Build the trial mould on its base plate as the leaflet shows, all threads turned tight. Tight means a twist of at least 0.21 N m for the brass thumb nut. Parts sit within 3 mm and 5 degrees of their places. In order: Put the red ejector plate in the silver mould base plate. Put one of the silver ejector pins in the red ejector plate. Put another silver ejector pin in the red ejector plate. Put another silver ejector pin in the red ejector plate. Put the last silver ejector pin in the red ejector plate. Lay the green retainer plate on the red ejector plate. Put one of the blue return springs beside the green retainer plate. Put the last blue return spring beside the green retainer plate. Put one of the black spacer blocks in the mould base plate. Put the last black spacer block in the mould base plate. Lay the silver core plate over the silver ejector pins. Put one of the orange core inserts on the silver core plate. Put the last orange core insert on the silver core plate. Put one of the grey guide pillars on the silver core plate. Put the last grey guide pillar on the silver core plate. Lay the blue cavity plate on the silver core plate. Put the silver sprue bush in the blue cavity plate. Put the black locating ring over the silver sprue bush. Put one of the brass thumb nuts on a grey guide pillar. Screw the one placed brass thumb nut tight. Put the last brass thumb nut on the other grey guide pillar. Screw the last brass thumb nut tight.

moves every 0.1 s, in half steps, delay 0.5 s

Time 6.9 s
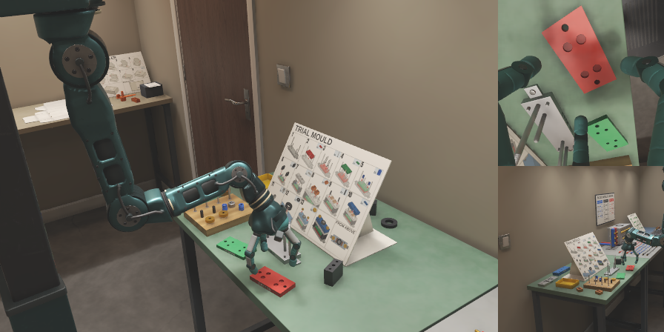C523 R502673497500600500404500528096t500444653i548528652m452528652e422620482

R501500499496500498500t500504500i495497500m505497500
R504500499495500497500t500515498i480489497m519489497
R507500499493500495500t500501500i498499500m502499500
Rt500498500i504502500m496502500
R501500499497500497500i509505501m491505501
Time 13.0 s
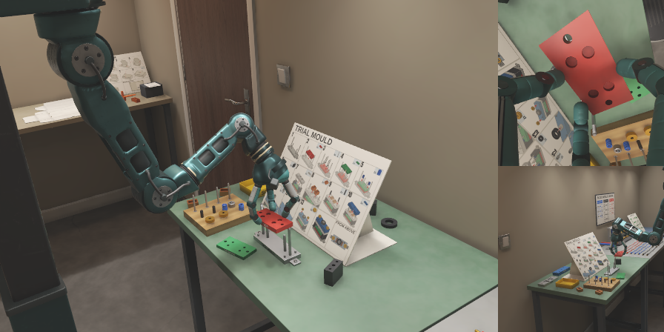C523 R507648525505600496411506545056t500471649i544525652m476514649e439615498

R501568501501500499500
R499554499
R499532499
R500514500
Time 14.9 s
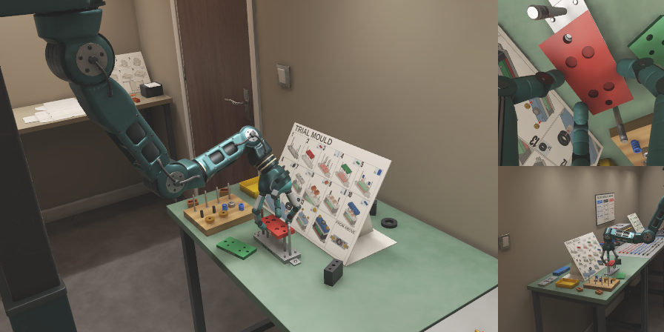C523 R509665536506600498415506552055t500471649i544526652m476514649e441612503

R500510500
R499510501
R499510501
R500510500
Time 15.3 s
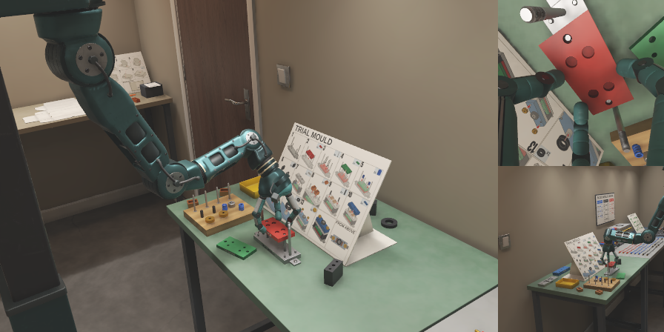C523 R509668536506600497415506552055t500471649i544526652m476514649e441613503

R500510500
R499508501
R499508501
R500510500
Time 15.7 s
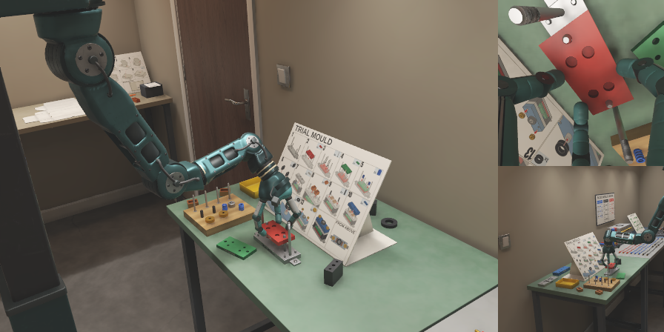C523 R509670536506600497415506552055t500471649i544526652m476514649e441613503

R500510500
R499510501
R499508501
R499510501
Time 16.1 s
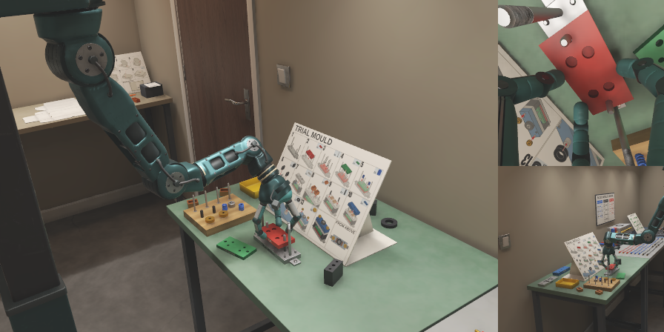C523 R509672536506600497415506552055t500471649i544526652m476514649e441613503

R500510500
R499510501
R499510501
R500510500
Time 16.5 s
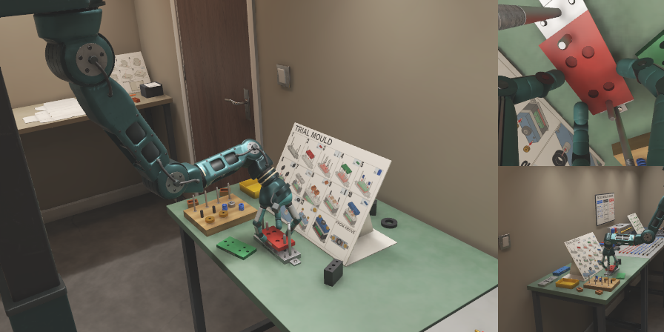C523 R509675536506600498415506552055t500471649i544526652m476514649e441612503

hold
hold
R501500501
hold
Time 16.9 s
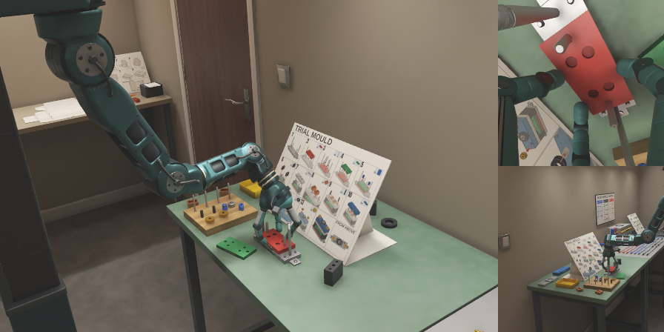C523 R509677536506600498415506551055t500471649i544526652m476514649e442612503

hold
hold
hold
Rt500501499i474485494m508495497
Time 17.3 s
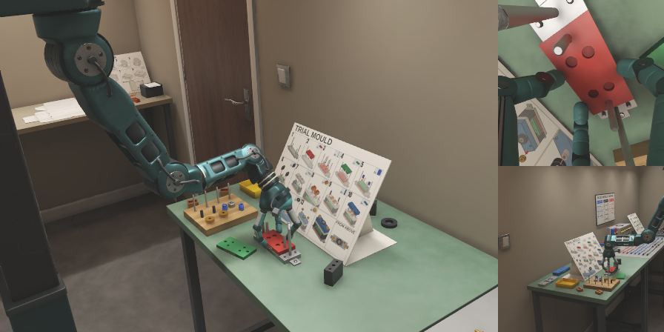C523 R509678536506600498415506552055t500471649i544526652m476514649e442612503

Rt500487502i489494499m492504502
Rt500475503i502501500m478513503
Rt500475503i505503500m475514503
Ri506503500m478512501
Rt500494500m491505500
Ri501501500m498501500
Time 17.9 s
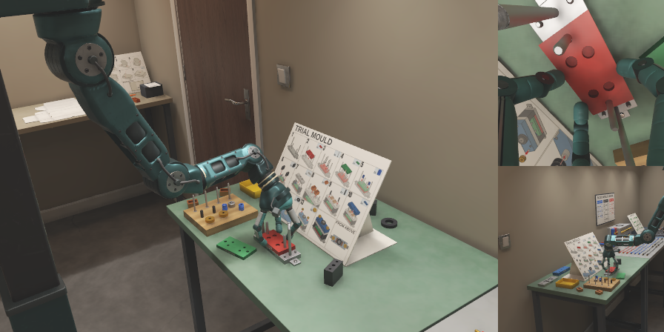C523 R509677536506600498415506552057t500469649i544526652m475514649e442612503

hold
R497486497
R497470497
R499446499
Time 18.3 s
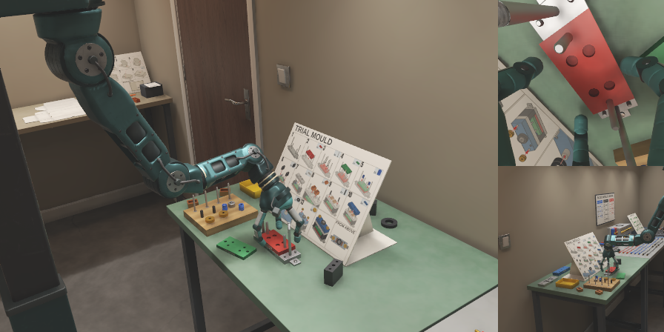C523 R509678537506600498415506552097t500444652i549528652m450529652e442612503

R499426501
R499416501
R498418504t500502500i498499500m501499500
R495432510500498500500t500508500i494496500m506496500
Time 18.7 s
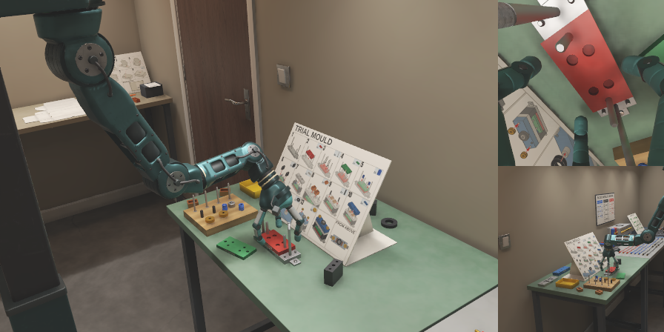C523 R509674536506600498415506552097t500444652i549529652m451528653e441612503

R489448518499496501500t500512500i490494500m510494500
R483470529500492503500t500512500i490494500m510494500
R476488540500490503500t500512500i490494500m510494500
R472498544500490503500t500512500i490494500m510494500
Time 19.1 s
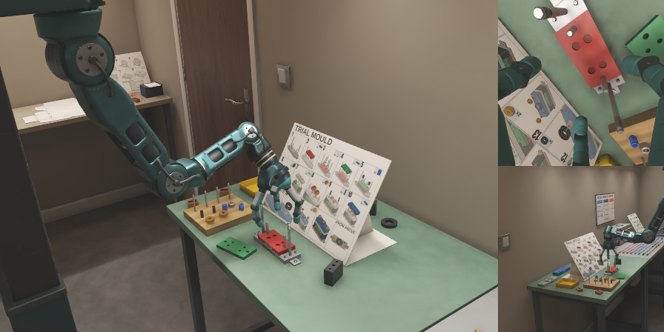C523 R509655537506600498414506551095t500445652i549528652m451528653e442612503

R472502544499490501500t500512500i490494500m511494500
R472504544500488500500t500512500i489494500m511494500
R472504544501488501500t500512500i489494500m511494500
R470502545501488501500t500512500i489494500m511494500
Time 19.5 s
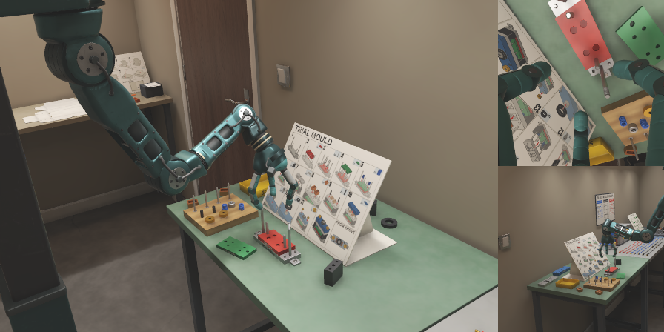C523 R504650544505600498411505546067t500460652i537521653m463521653e442611507

R470502545500488503500t500505500i490494500m510494500
R473502545500488503500t500505500i495497500m505497500
R473502545501490501500t500501500
R472502544501490501500t500506498i494497497m506496497
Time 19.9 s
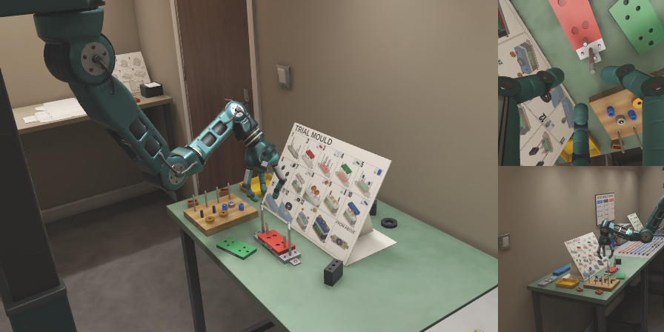C523 R498651553504600498408505538037t500476652i524514653m476514653e440610510

R472502544501488501500t500501500i498499500m502499500
R472502544500488500500t500503499i495497498m505497498
R472502544500488500500t500498501i501500501m499501501
R470502545501490501500
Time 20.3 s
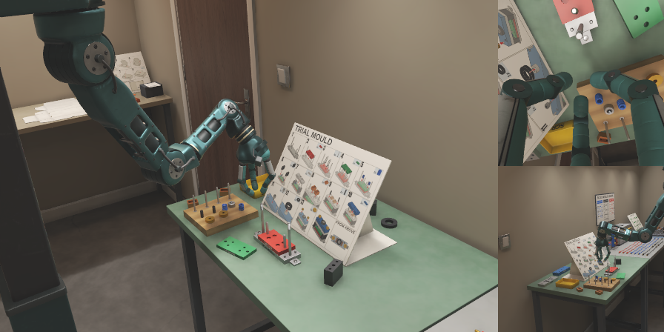C523 R492651563503600499405504531023t500481652i518510653m483510653e438609515

R470502545500490503500
R472502544500488503500
R473502545501488501500
R472502544501488501500
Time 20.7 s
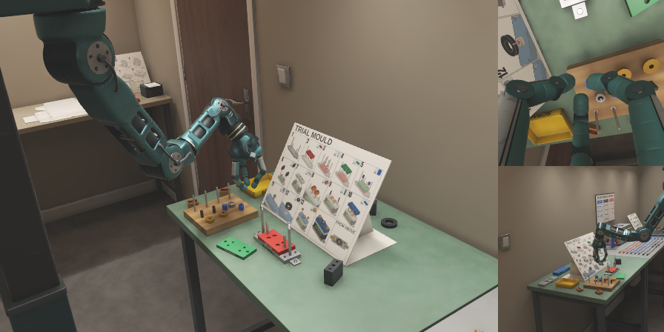C523 R487651572503600499403503523015t500484652i514508651m487508652e437607520

R472502544501488501500
R472502544501490501500
R472502544501490501500
R472502544501488501500
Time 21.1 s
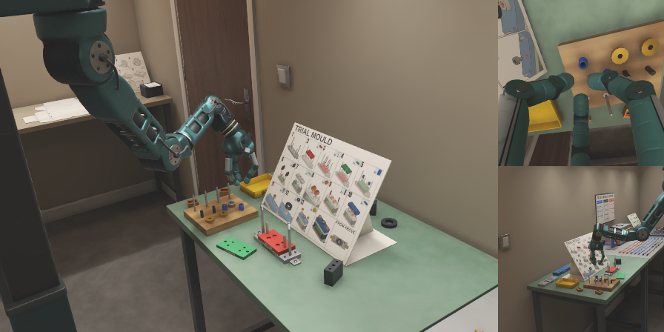C523 R480652583502600499401502514019t500482652i515509652m485509652e435604525

R472502544501488501500
R475506541501490501500
R480514534500492500500
R486518520500494500500
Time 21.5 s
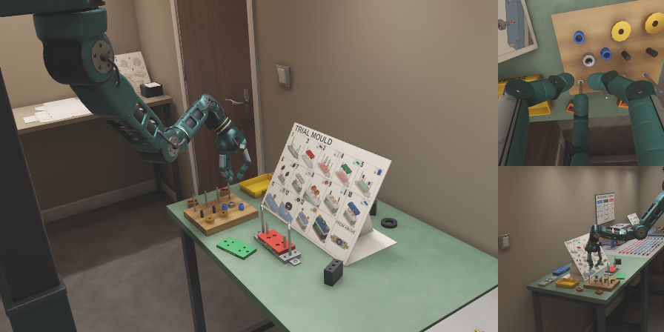C523 R474653592501600499400501505019t500482652i515509652m485509652e434600531

R494516508
R499512501
hold
hold
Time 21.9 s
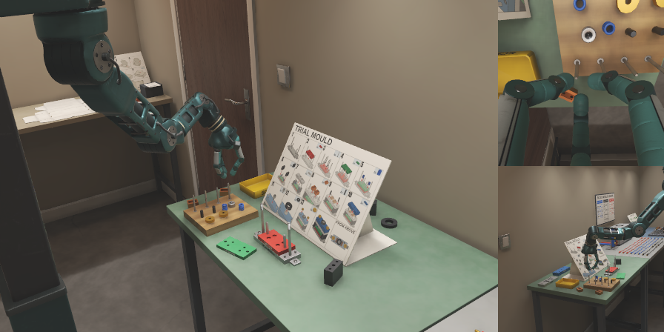C523 R469655601500600499400500498019t500482652i515509652m485509652e432595537

R506506500
R508514500
R511522501
R510526499
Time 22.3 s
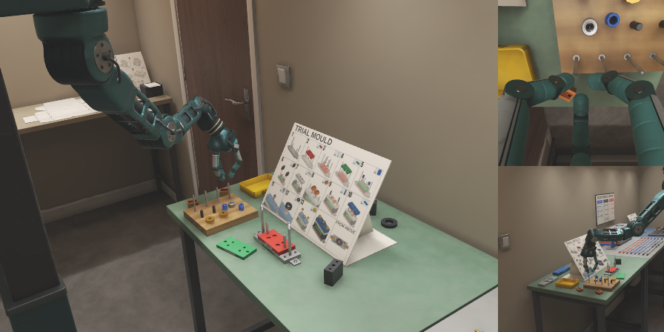C523 R468657601500600500400500497019t500482652i515509652m485509652e432595538

R506524500
R503520500
R500514500
R500510500
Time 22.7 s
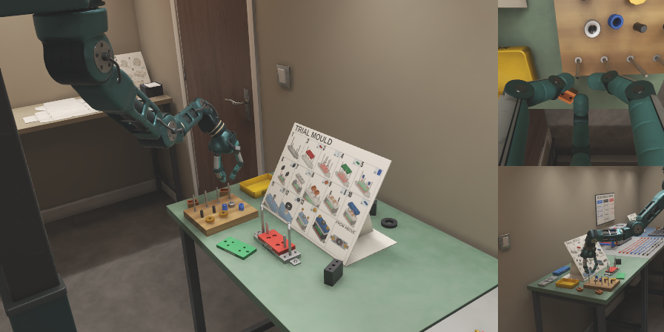C523 R470660601500600500400500497019t500482652i515509652m485509652e433594538

R500504500
hold
Rt500503500i498499500m502499500
Rt500505500i496498500m504498500
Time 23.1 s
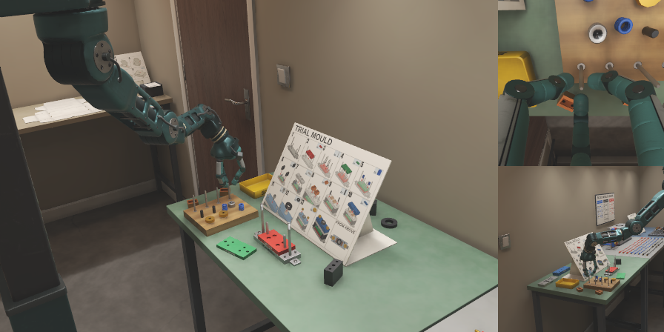C523 R471664601500600500400500497019t500482652i515509652m485509652e434592540

Rt500505500m504497500
Rt500505500i496498500m505497500
Rt500505500i496498500m505497500
Rt500505500i496498500m505497500
Rt500505500i496497500m505497500
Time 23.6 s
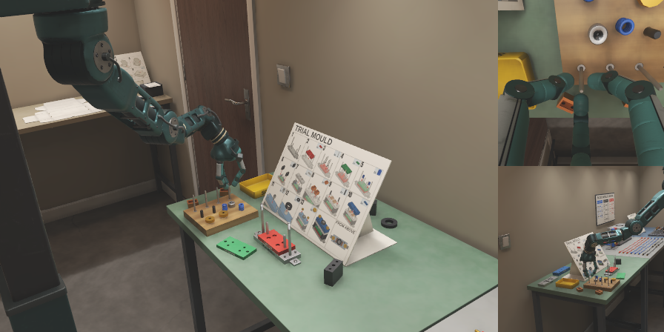C523 R471665601500600500400500497017t500483653i515508652m485508653e434592540

Rt500502499i498499499m503498498
Rt500505496i492496495m508495494
Rt500509494i487493491m513493491
Rt500511494i486492491m514492491
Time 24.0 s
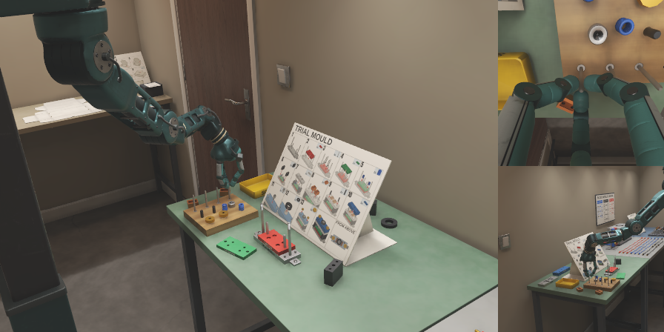C523 R471665601500600500400500497005t500490653i510506653m491505653e434592540

R500496500t500510495
R500490500i487493492
R500482500m513493492
R499478499
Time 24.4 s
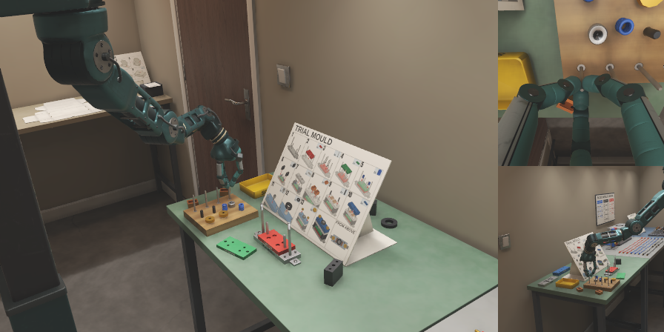C523 R471665601500600500400500497002t500491652i509505652m493504652e433592540

R499482499
R500488500
R501492501
hold
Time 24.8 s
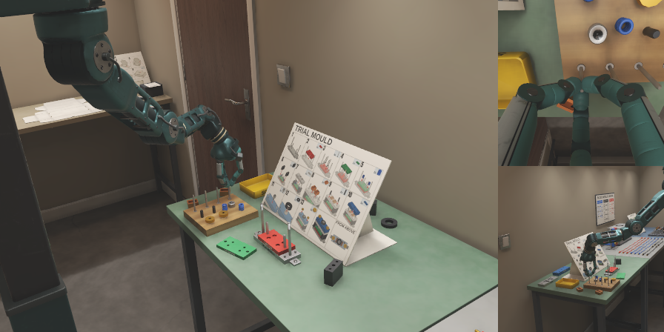C523 R471663601500600500400500497001t500492652i508505652m493504652e433593539

hold
hold
R515498484501502499500
R532494464503502497500
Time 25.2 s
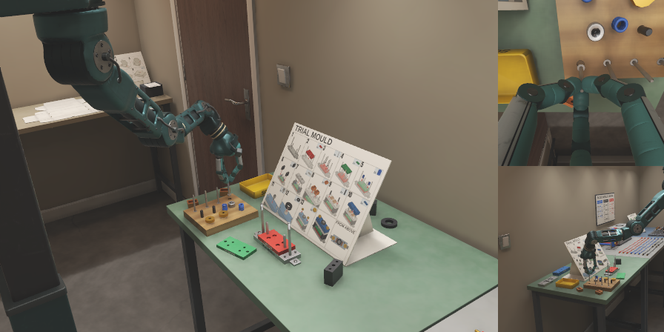C523 R470660601500600500400500497001t500492652i508505652m493504652e433593539

R550490442504504496500
R564486427506504495500
R570484422506504495500
R570484422506506495500
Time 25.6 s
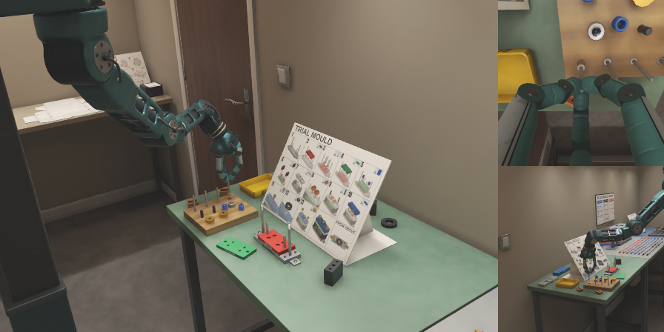C523 R472659600500600500400500498001t500492652i508505652m493504652e433595537

R571484423505506493500
R570486422503504495500
R564490422504506496500
R557494420503506497500
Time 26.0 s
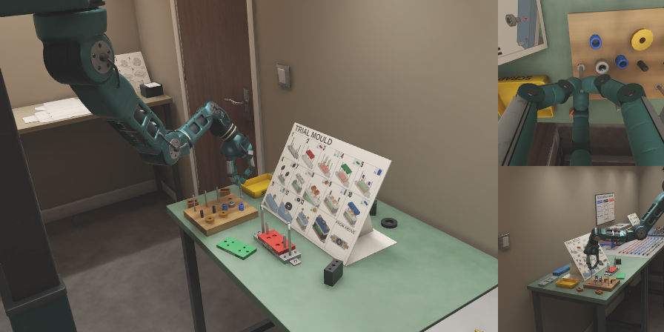C523 R484657586504600504400504501001t500492652i508505652m493504652e436604524

R546500416499506501500
R532508413496508504500
R515520412492510509500
R502526415489510512500
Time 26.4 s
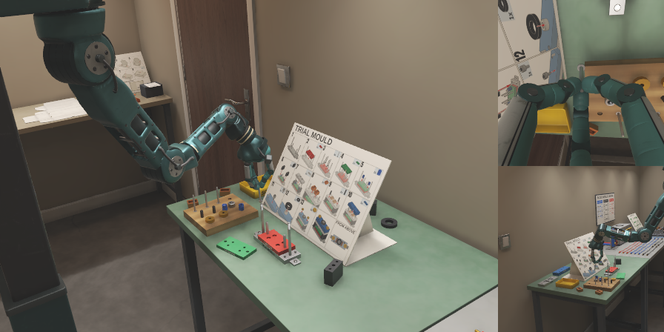C523 R499654569508599508400507505001t500492652i508505652m493504652e439610513

R498530432490508509500
R497532452491506508500
R497524476
R499516493
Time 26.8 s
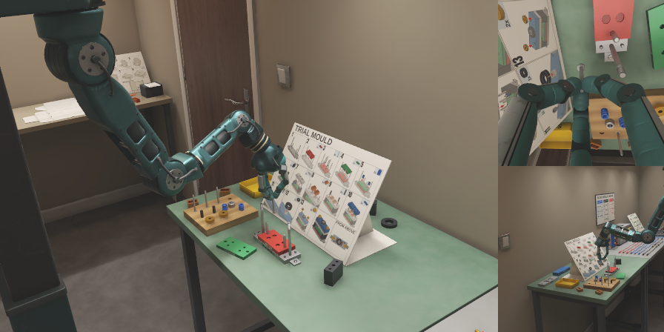C523 R506655550505600505401504511001t500492652i508505652m493504652e440613504

R500508500
hold
hold
R500500500
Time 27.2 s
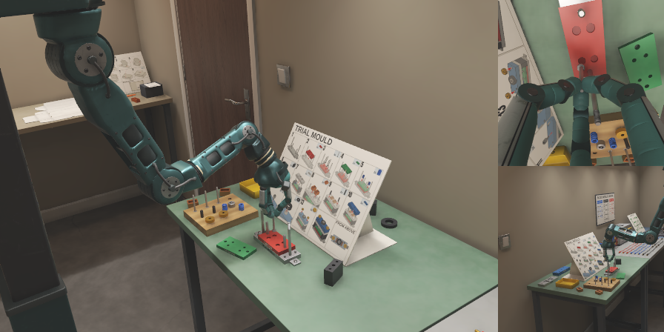C523 R506661539499600500401499515001t500492652i508505652m493504652e439614500

hold
R501504499
R501506499
R500508500
R500510500
R500510500
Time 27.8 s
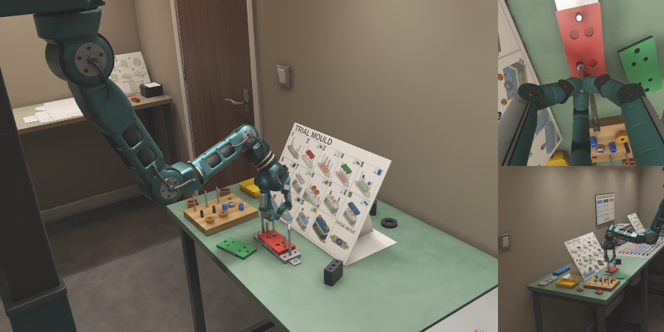C523 R506663539499600499401499515001t500492652i508505652m493504652e439614500

R500506500
hold
hold
Rt500505497i493496496m507496496
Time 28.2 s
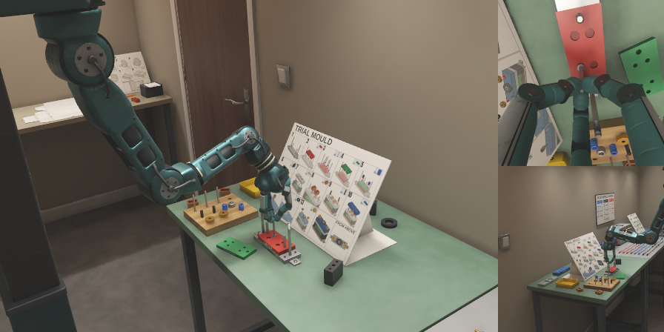C523 R506664538499600499401499515001t500492652i508505652m493504652e439614499

Rt500499500i499500500m501500500
Ri501500500m499500500
Rt500499500i501501500m499501500
Rt500498500i502501500m498501500
Rt500497500i502501500m498501500
Rt500497500i502501500m497502500
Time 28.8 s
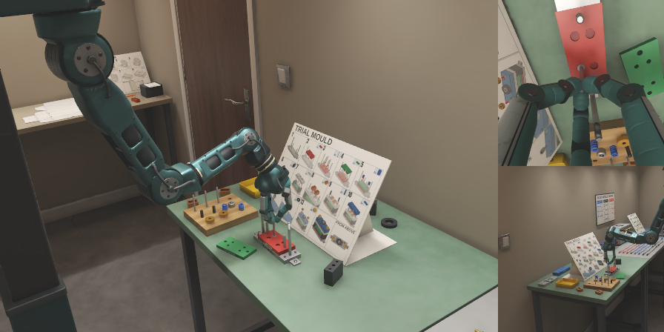C523 R506665538499600499401499515003t500491652i509505652m492504652e439614499

Rt500497500
Rm498501500
hold
R500490500m499501500
R500472500
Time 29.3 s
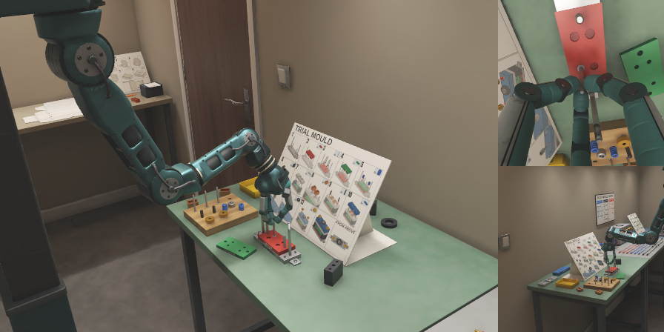C523 R506665538499600499401499515008t500488652i511507652m490506652e439614499

R497450503
R493434507
R482436522500496500500t500496500i503502500m497502500
R468456539500492500500
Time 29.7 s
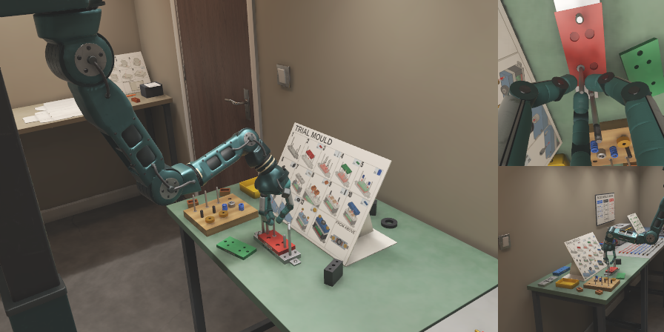C523 R506665538499600499401499515012t500486652i512507652m488507652e439614499

R454480560499490501500
R439498576499488501500
R430510584500486500500
R430514587501484499500
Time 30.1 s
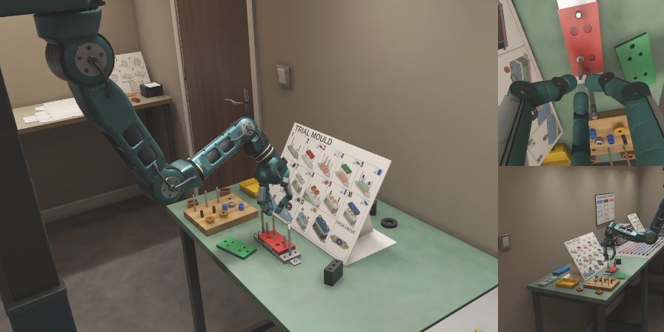C523 R505654539499600500401499515012t500486652i512507652m487507652e440614501

R430514587501484499500
R430512587501484501500
R428514585501484501500
R430514587501484501500
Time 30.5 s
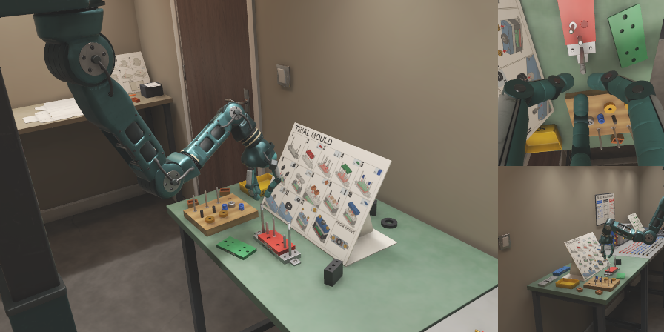C523 R494650553499600499400499507019t500482652i515509652m484509652e436613507

R430514584503484500500
R433512581501486499500
R445510568500488500500
R462506547501492501500
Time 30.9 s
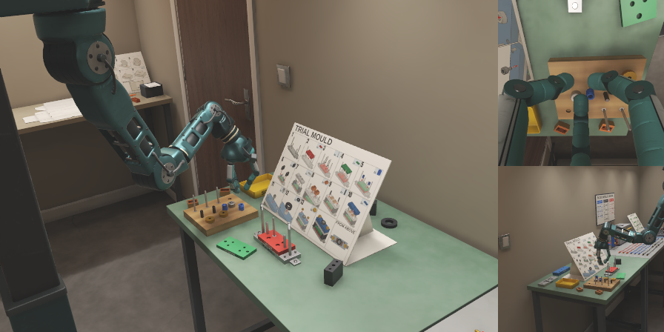C523 R478653572500600499400500495019t500482652i515509652m484509652e432610516

R479504524501496501500
R492500509
hold
hold
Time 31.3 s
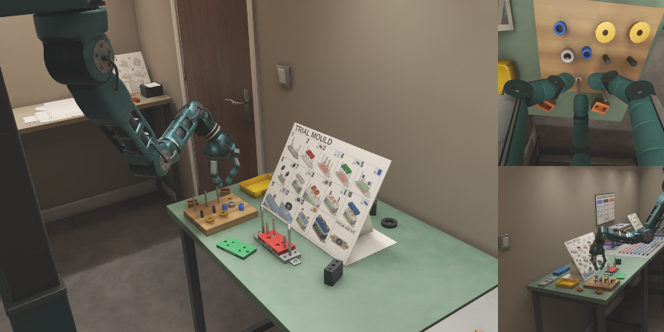C523 R462656592500600499402500483019t500482652i515509652m484509652e427605526

hold
hold
R507500499501498499500
R513500499
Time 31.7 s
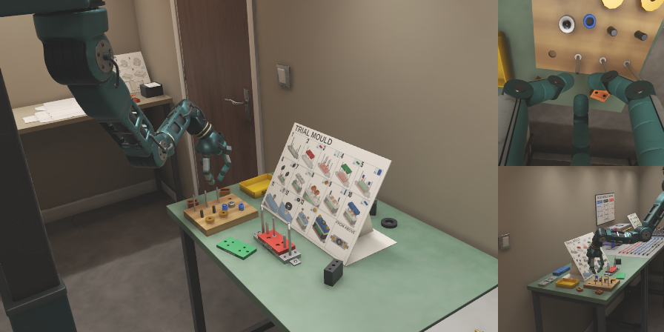C523 R460657596500600500402500481019t500482652i515509652m484509652e427604529

R510500499
hold
hold
R500500500
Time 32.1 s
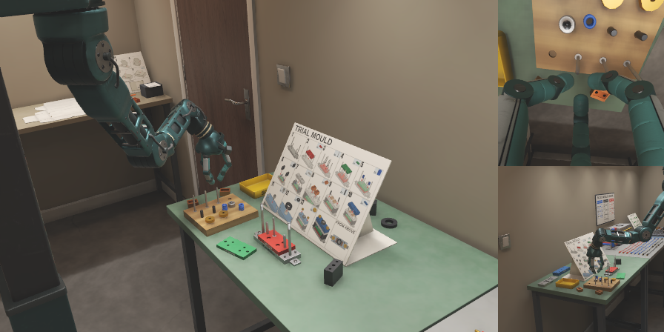C523 R460657596500600500402500480019t500482652i515509652m484509652e427604528

R500502500
R500508500
R500516500
R499522499
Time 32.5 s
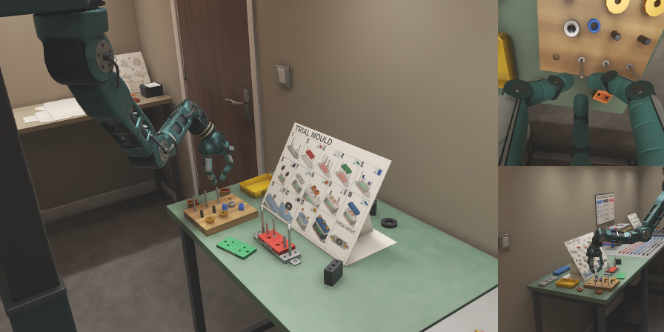C523 R462657595500600500402500480019t500482652i515509652m484509652e427604528

R499524499
R500524500
R500520500
R500514500
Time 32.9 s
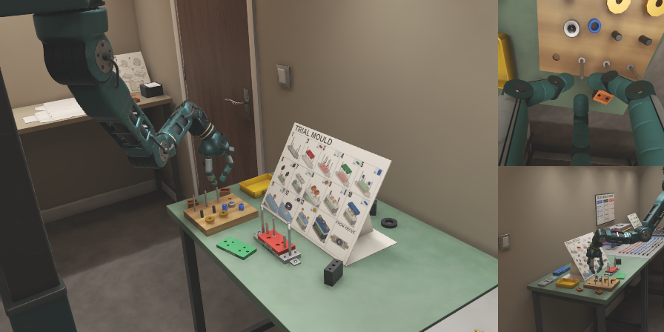C523 R462658596500600500402500480019t500482652i515509652m484509652e427604528

R500510500
hold
hold
Rt500502500i498499500m502499500
